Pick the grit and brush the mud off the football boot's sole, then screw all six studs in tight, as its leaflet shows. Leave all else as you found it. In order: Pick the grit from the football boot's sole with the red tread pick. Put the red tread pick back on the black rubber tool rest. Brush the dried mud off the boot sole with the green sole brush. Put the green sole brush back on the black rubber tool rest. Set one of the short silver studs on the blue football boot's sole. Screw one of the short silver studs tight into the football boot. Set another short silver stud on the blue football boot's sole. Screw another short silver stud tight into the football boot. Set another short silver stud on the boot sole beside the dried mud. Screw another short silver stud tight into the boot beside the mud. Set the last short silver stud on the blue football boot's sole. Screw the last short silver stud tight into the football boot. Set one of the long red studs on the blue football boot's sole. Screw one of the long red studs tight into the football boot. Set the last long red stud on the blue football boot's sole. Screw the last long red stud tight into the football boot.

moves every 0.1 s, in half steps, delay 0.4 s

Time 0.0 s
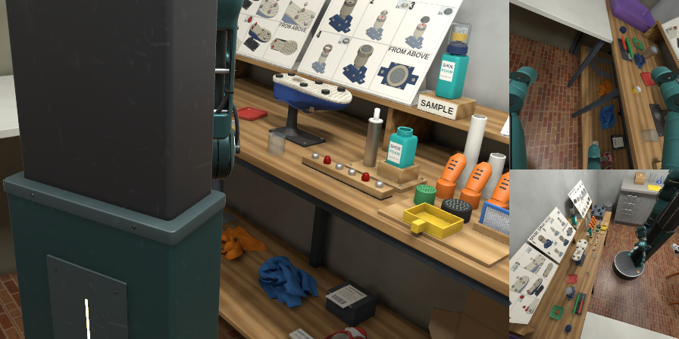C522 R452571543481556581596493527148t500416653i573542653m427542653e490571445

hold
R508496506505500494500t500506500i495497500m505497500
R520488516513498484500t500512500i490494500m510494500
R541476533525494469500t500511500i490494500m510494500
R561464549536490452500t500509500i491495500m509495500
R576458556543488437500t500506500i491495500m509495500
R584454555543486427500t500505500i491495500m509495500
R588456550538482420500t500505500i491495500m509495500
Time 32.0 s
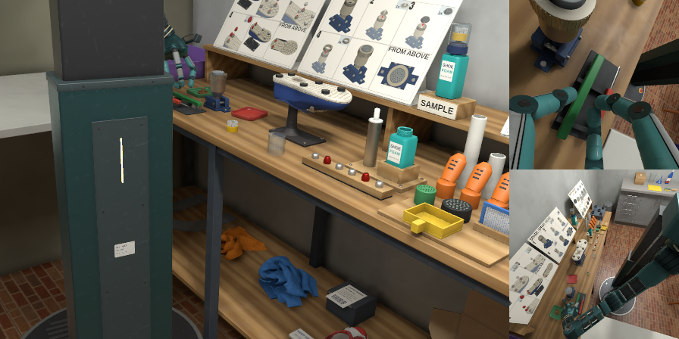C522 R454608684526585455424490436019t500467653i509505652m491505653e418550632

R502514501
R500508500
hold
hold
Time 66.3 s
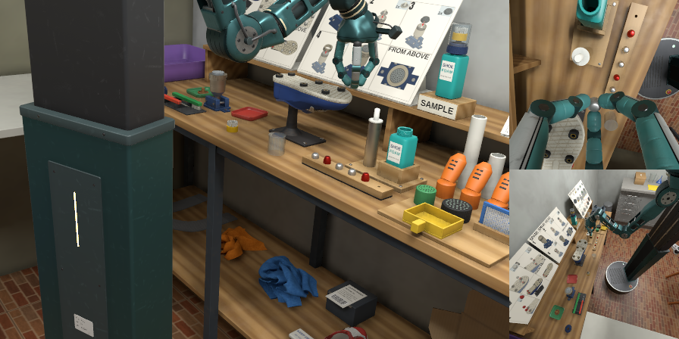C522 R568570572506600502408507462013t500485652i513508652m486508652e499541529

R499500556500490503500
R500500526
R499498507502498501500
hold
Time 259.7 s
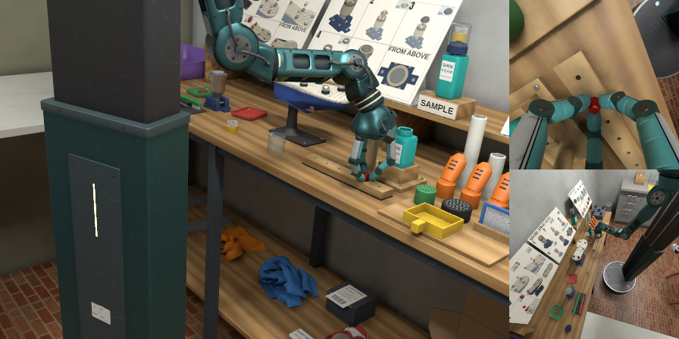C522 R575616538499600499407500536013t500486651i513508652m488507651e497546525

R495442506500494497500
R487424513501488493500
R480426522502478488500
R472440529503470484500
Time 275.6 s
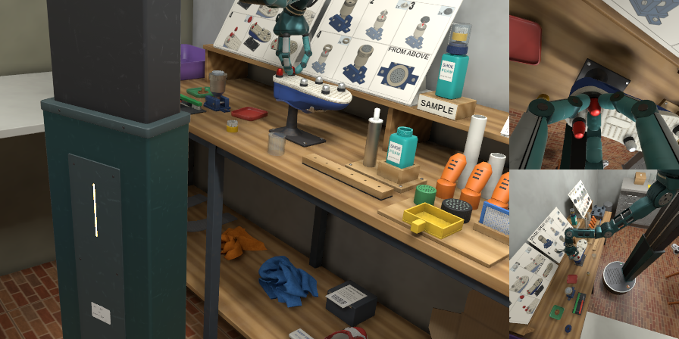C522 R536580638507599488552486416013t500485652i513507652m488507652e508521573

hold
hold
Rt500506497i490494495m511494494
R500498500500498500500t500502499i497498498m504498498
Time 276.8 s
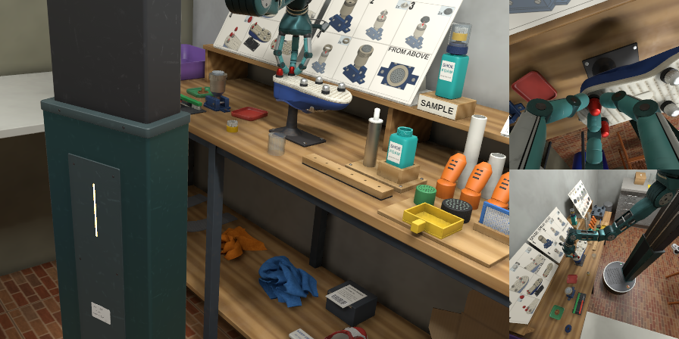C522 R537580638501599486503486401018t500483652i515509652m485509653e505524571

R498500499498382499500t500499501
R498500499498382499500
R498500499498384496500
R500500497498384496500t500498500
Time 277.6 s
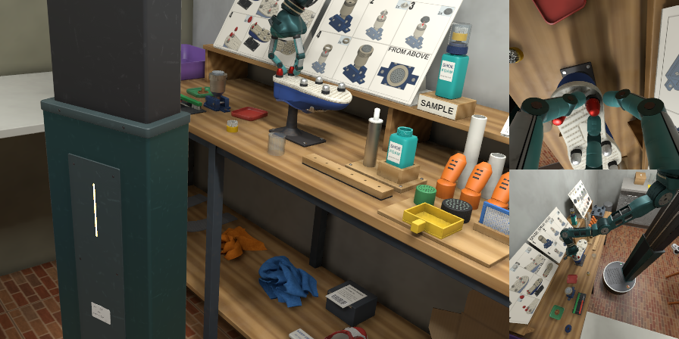C522 R537580638517599502598483505027t500479652i519511652m480511652e512510580

R502504491498384499500t500495502
R504500498500382497500t500496502
R504502501498382499500
R502502504497382497500
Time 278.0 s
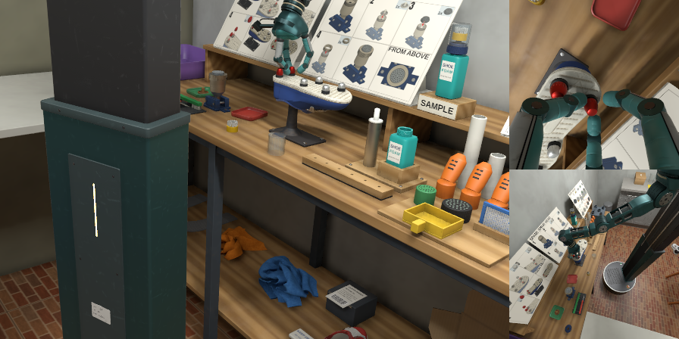C522 R537579638512598515561481577026t500480651i519511652m480511652e511503585

R503502505495382496500
R503502505498382496500
R503502505498382496500
R502502504500382497500
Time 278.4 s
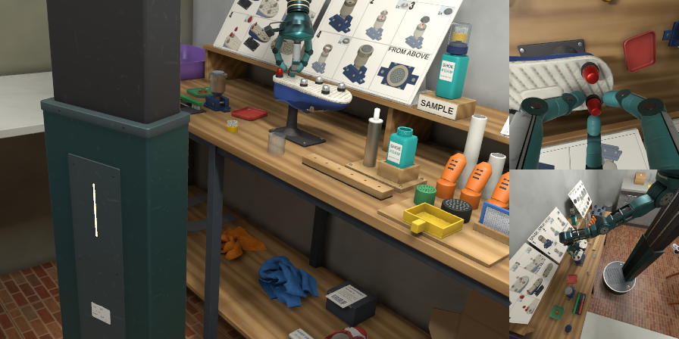C522 R537579637496598518483482597028t500478653i519511652m480511652e509504586

R501502506503382497500
R500502503503382497500t500501499
R499502504503382497500
R501502506504382498500
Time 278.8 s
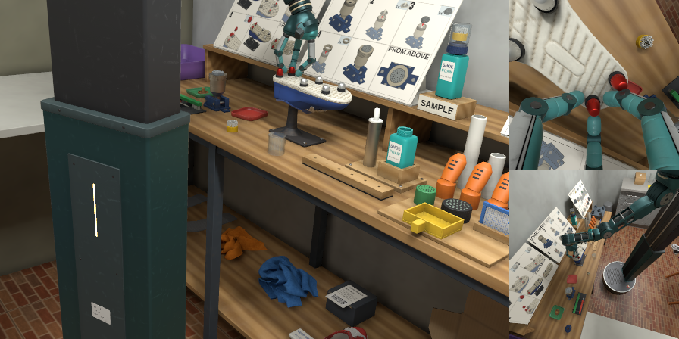C522 R537579637486599506411485543028t500476653i518510652m480511652e503514581

R499500504503382500500t500501500
R500498503503390500500
R502498501503430500500
hold
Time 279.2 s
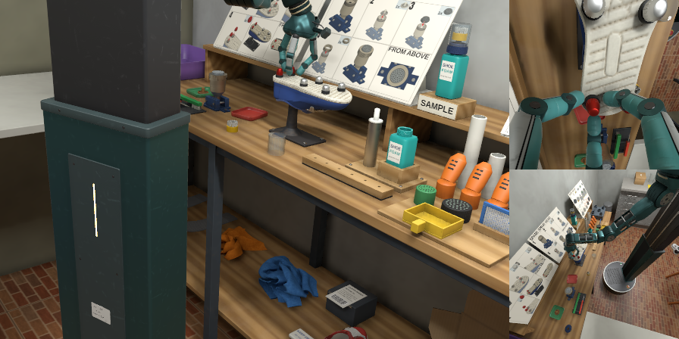C522 R537580637487599494409486461028t500477652i519511652m480511652e501523574

hold
R500500500500500500500
hold
hold
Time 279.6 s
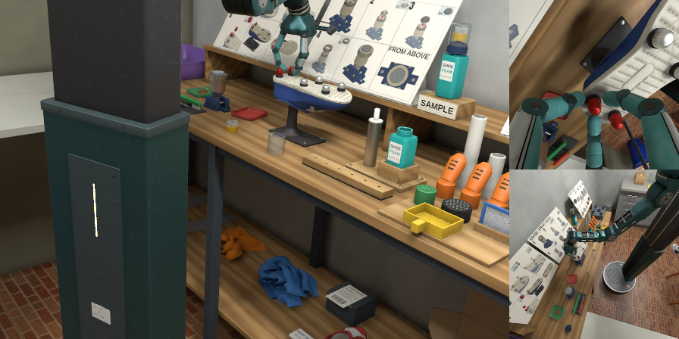C522 R537579638492599489441487421028t500478653i519511652m480511652e502525571

Rt500503500i498499500m502499500
Rt500505500i496498500m507496500
Rt500505500m509495500
Rt500505500i496498500m504498500
Rt500505500i496498500m504498500
Rt500500499i496498500m500500499
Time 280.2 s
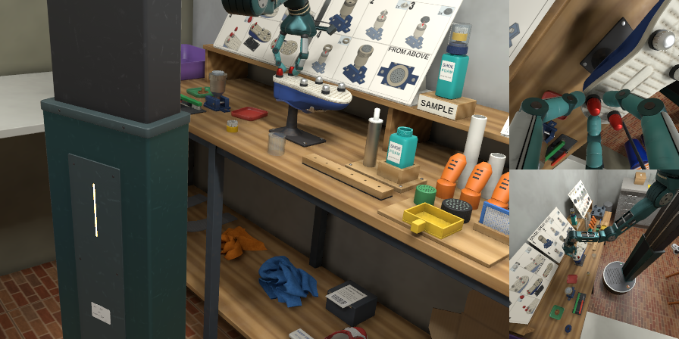C522 R537579638492599489441487421027t500479653i519511652m480511652e502526571

Rt500503498i497498498m504498498
Rt500507496i493496495m509495495
Rt500509497i491495495m511493495
hold
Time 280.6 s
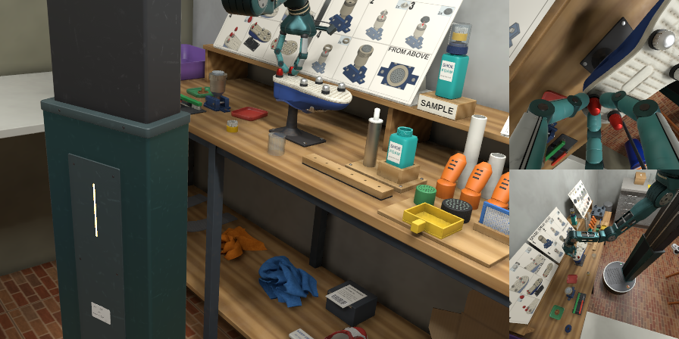C522 R537579638492599489441487421015t500484653i514508653m486508653e502526571

R500500500500508500500m510494495
R501500498500546500500
R500500497499590502500
R500500497499614502500t500508496i491495495m511493494
R500502497499618502500t500509495i490494494m512493493
R500500497500618500500t500510495i488493493m514492492
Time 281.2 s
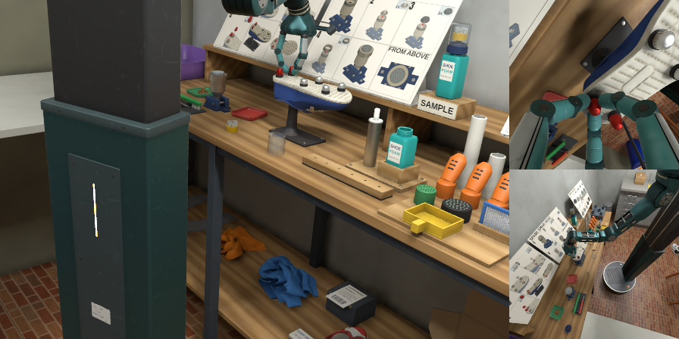C522 R537579638492599490439487422013t500485652i513508652m487507653e502526571

R498500499499618502500t500510495
R498500499499616502500
R498500499500616503500
R498500499502618504500
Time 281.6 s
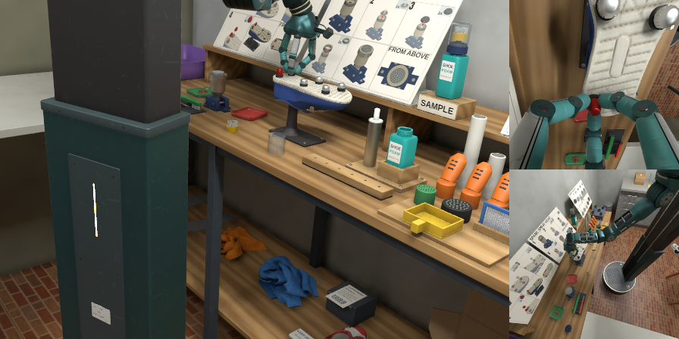C522 R537580638486599498403485482013t500485652i513508652m487507652e501522575

R498500499502618504500
R497500500503618503500
R497500500504616501500
R497500500504616501500
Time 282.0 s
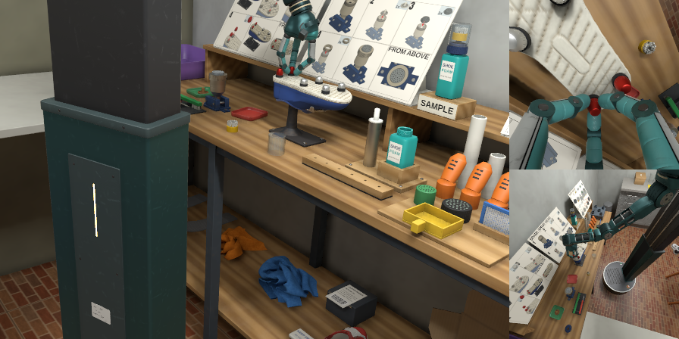C522 R537580637488599510422484561013t500485652i513507652m487507652e504513582

R496500502503618503500
R497500503502618501500
R497500503499618502500
R499500504500616503500
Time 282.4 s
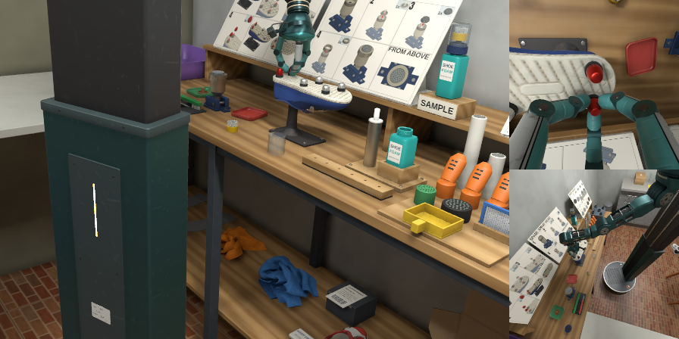C522 R537580637500598519494481598013t500486652i513507652m487507652e508505586

R500500503499618504500
R502500504501618506500
R502500504502618504500
R503500503502618504500
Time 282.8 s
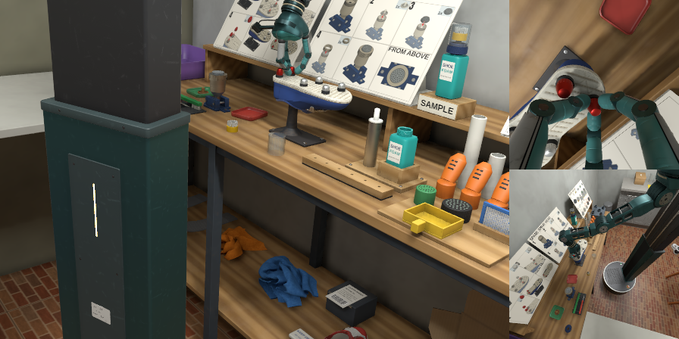C522 R536580637514598513569481569013t500486652i513507652m487507652e511503585

R503500503503618503500
R503500503502618501500
R502500501502616501500
R503500500502616501500
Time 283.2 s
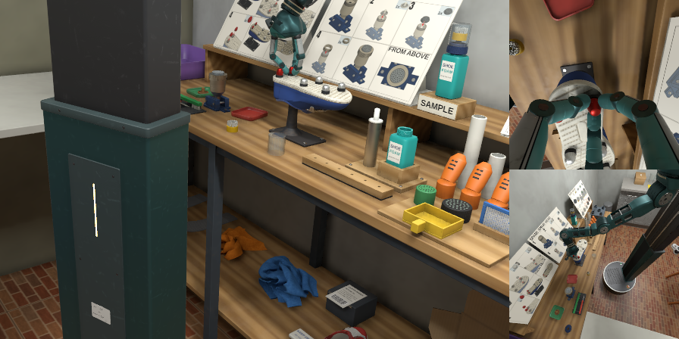C522 R536580638516599499598484494013t500486652i513507652m487507652e512510581

R503500500503616500500
R503500500501618498500
R501500498501610498500i488494493m514491491
R500500500501570498500
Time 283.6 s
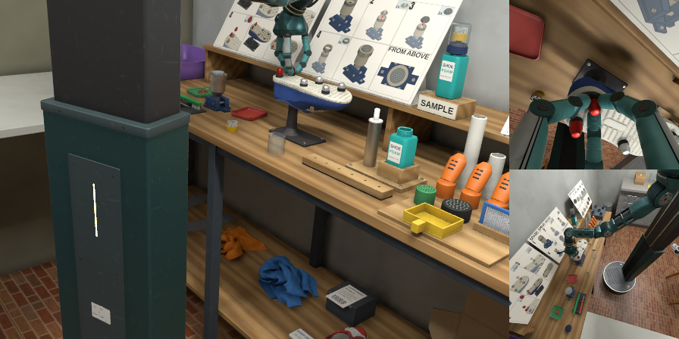C522 R536580638509599488560485421013t500486652i513507652m487507652e509520574

R500500500
R500500500500504500500
hold
Rt500507497i491495495m510493494
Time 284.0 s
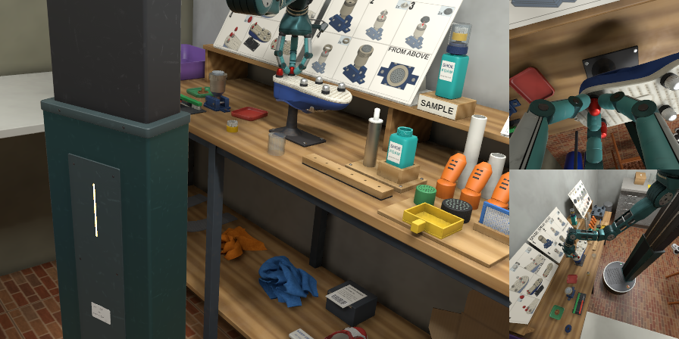C522 R537580638497599487476487404013t500485652i513507652m487507652e503526570

Rt500502499i497498498m504498498
R500500500500498500500t500499500i501500500m499500500
Rt500499500
R500500500502490501500t500498500i501501500m499501500
R500500497511460499500t500498500i502501500m498501500
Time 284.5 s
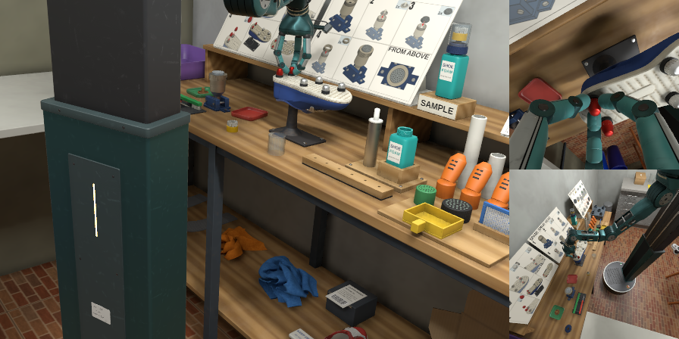C522 R537580638496599488472487405013t500485652i513508652m487507652e503526570

R498502496521426499500t500495500i504502500m495503500
R498502496516406500500i504502500
R501500496503400500500
R501504496496398499500m495503501
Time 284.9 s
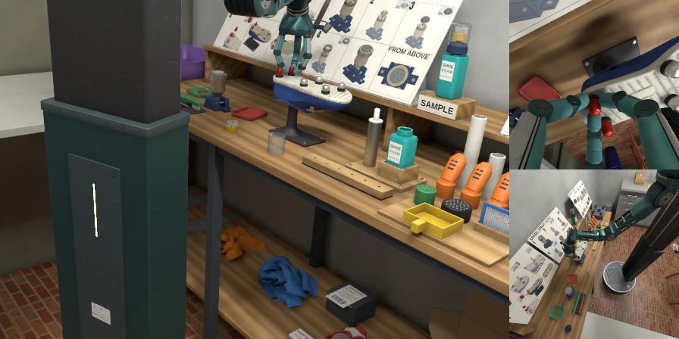C522 R537580638497599489478488403017t500483652i515509652m485509653e503526570

R498504499496398499500t500499500m495503501
R499500502497398497500m498501500
R499498502497398495500
R497498500497398495500m501500500
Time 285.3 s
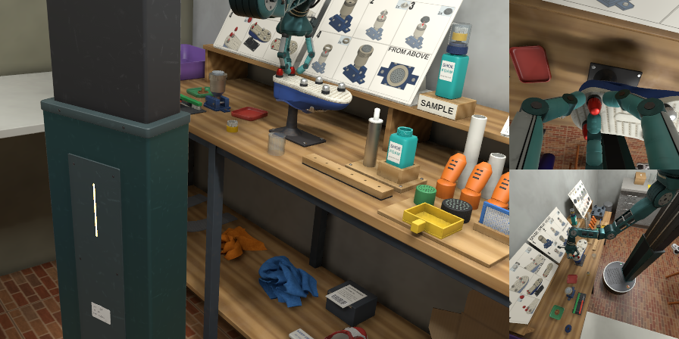C522 R537580637502600496542495410025t500479652i519511652m483510652e507526567

R497498500498404493500
R498498499500438497500
hold
hold
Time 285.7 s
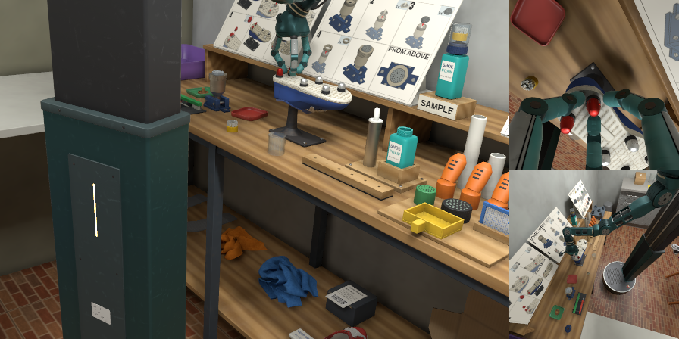C522 R537580638508600497592492462028t500478652i519511652m480512652e513515576

hold
R500500500
hold
hold
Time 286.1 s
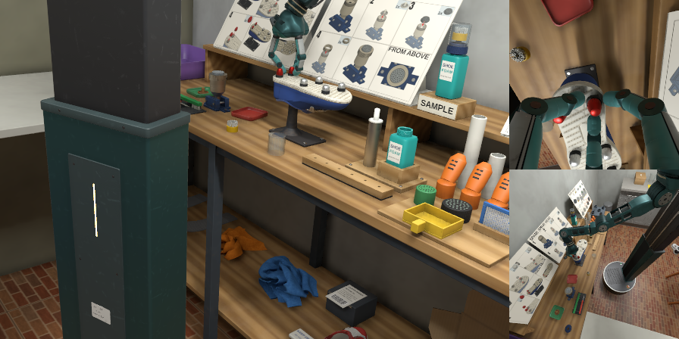C522 R536580638510599500599490497028t500478652i519511652m481511652e515506582

R500500503
hold
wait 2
Rt500504500i497498500m504498500
hold
